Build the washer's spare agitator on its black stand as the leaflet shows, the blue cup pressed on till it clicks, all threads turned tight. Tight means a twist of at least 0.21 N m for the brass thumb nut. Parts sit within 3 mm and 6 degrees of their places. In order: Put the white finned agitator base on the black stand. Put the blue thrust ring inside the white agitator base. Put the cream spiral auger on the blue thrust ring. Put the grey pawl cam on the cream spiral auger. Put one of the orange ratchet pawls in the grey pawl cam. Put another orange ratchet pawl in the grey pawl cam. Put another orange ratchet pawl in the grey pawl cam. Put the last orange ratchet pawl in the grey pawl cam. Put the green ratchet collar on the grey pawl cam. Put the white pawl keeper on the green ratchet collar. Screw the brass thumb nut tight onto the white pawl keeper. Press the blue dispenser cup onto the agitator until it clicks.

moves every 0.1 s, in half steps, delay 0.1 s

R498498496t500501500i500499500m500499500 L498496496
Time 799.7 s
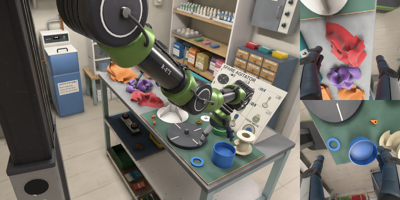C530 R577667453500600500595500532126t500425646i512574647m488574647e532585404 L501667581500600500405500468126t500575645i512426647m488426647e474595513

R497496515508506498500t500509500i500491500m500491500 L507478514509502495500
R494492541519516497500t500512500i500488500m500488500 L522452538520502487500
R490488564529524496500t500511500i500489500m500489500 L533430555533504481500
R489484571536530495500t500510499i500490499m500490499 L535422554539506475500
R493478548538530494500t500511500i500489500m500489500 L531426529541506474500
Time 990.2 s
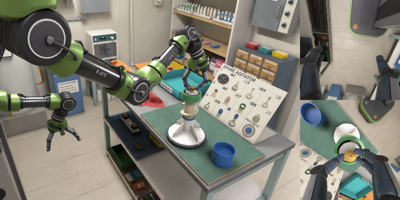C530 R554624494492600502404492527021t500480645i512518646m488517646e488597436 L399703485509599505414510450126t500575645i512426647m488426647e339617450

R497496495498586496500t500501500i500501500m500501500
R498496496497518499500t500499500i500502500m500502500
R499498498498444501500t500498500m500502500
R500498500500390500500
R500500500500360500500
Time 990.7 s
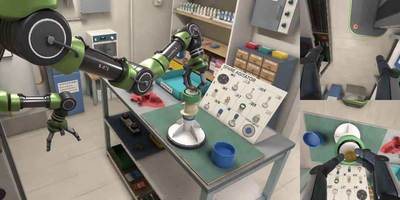C530 R554624494495600505426493567025t500478645i512519646m488519646e490591440 L399703485509599505414510450126t500575645i512426647m488426647e339617450

R500498500502348499500
R500498500501346497500t500504499i500498500m500498500
R502498499503370496500t500507498i500496499m500496499
R502498499503414496500t500508498i500495499m500495499
R501498497501482497500i500494499m500495499
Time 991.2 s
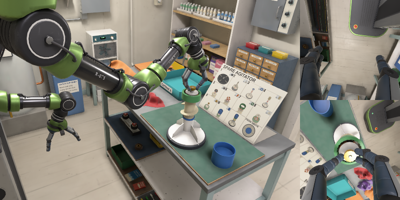C530 R553624495492600498404492474024t500478645i512519646m488518646e487601433 L399703485509599505414510450126t500575645i512426647m488426647e339617450

R500498496500556500500i500493498
R499498494500610500500t500504499
R499498494500642500500t500503500i500495499m500498500
R499498494499652498500
R499498494499656498500t500505499m500498499
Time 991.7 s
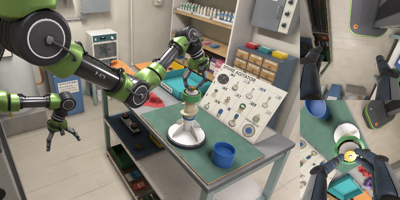C530 R554624495492600501402492516022t500479645i512518646m488517646e488597436 L399703485509599505414510450126t500575645i512426647m488426647e339617450

R499498494498632496500t500503499i500498499m500499499
R497498495498586496500t500500499i500500499m500500499
R498498496497516499500t500499500i500502500m500502500
R499498498500444500500t500498500
R499498498500390500500t500499500
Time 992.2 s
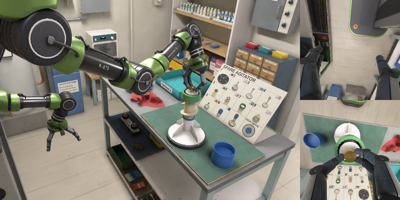C530 R554624494495600505432493573024t500478645i512519646m488518646e490590440 L399703485509599505414510450126t500575645i512426647m488426647e339617450

R499498498500360500500
R500498500499348498500t500503501i500497501m500499501
R501498502501344497500t500499501i500501501m500502501
R503498501503370496500t500503499i500498499m500499500
R502496499503414496500t500505498i500496498m500497499
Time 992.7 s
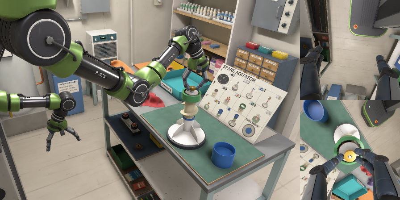C530 R553624495492600498402492482026t500477646i512520647m488519646e487601433 L399703485509599505414510450126t500575645i512426647m488426647e339617450

R501496497502482499500t500507497i500494497m500495498
R500498496502556499500t500504499i500495499m500496499
R500498496500610500500
R500496496500642500500
R498496496499654498500
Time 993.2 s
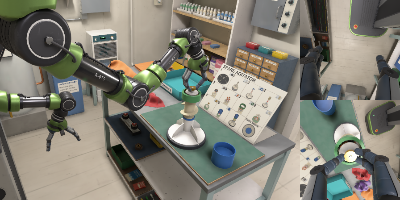C530 R554624494492600500400492495022t500480644i512519646m488517646e487599435 L399703485509599505414510450126t500575645i512426647m488426647e339617450

R497496495499656498500t500505499i500496499m500496499
R497496495498630496500i500495499m500496499
R499496494498584496500t500507498m500496499
R498498496497542499500
R498498496t500507498i500494498m500494498
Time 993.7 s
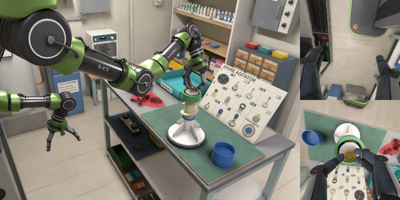C530 R554624494495600505430493571021t500480645i512518646m488517646e490591440 L399703485509599505414510450126t500575645i512426647m488426647e339617450

hold
hold
Rt500505499i500495499m500496499
R499498498500494500500t500502500i500498500m500499500
R499498498502454499500t500499500i500501500m500501500
